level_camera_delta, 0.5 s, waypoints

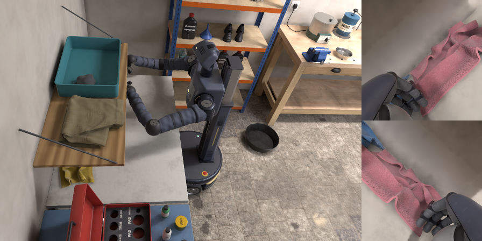R -328 1361 1571, -27 96 -9, -91 -29 -30, 32, tips 15 23 124, 21 71 125, 4 70 125, -12 71 122, -28 73 109. L -305 1361 1342, -27 96 3, 96 27 -10, 32, tips 15 -23 125, 21 -70 125, 4 -71 125, -12 -71 122, -28 -74 109. Base. Camera 2204, 10 73 68, 99 -13 0

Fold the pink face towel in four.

R437516491506500481501t500500500i500501500m500500500r500500500l500500500 L436516494498500483500t500500500i500501500m500501500r500500500l500500500
